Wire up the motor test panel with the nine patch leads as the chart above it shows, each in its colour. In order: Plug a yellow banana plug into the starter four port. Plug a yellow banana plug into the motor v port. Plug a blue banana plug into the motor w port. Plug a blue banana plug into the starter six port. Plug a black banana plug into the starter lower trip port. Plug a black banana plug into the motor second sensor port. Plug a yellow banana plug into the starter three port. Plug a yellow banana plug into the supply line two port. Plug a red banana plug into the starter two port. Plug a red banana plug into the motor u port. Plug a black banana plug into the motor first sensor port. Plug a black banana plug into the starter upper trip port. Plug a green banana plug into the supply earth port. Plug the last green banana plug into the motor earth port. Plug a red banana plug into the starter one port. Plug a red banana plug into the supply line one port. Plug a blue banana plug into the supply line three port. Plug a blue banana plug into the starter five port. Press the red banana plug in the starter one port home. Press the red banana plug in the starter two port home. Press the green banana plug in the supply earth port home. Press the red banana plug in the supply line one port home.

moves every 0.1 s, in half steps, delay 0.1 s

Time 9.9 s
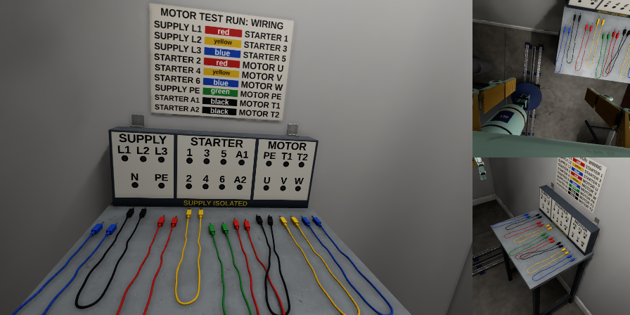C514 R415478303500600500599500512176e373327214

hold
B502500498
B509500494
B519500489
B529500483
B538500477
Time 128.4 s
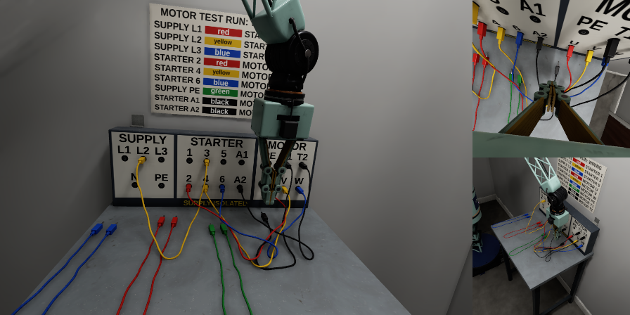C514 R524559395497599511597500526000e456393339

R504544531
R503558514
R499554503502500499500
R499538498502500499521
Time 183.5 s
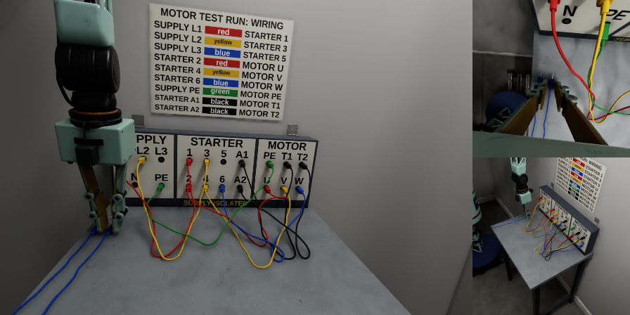C514 R428574375497599513600502506022e422373355

hold
Re492502490
hold
Re492502490
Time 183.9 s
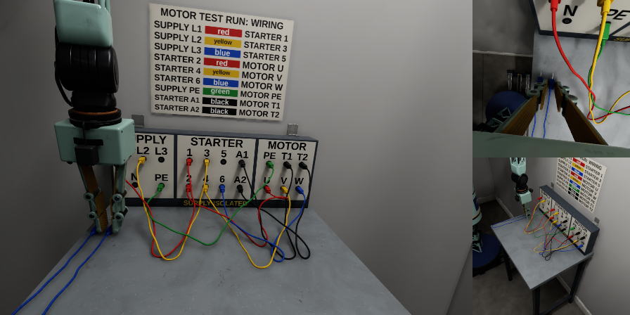C514 R428574376498599513600502506022e421373353

Re489500489
Re489502489
Re489502489
Re489502489
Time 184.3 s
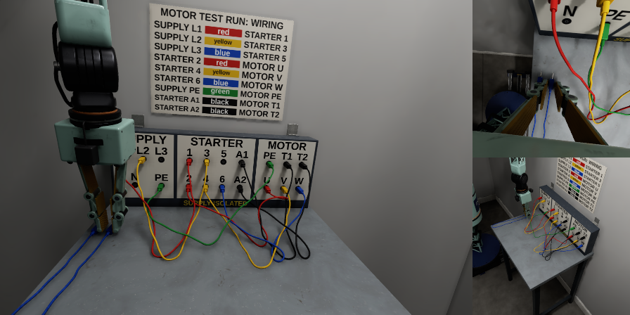C514 R428574376498599513600502506022e419374351

Re488502487
Re488502487
Re488502487
Re488504487
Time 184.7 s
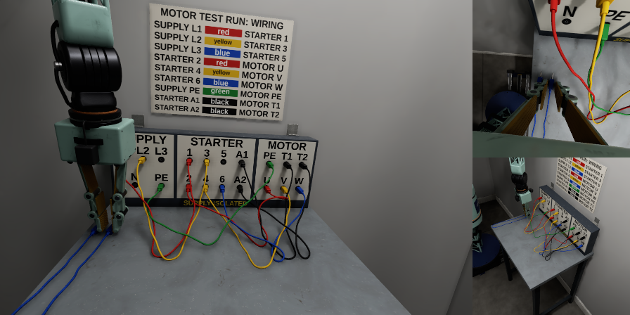C514 R428574376498599513600502506022e416374348

Re488504486
Re488504486
Re488504486
Re488504486
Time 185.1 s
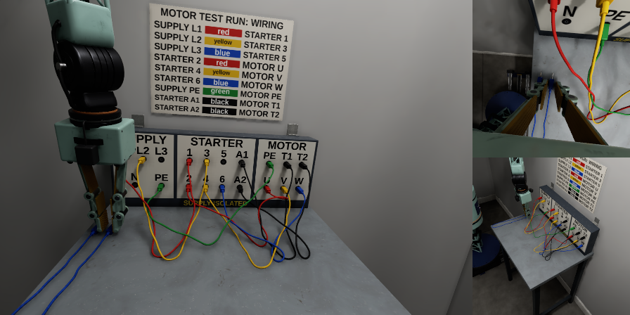C514 R428574376498599513600502506022e414375345

Re485504484
Re485504484
Re485506484
R500500500e485504484
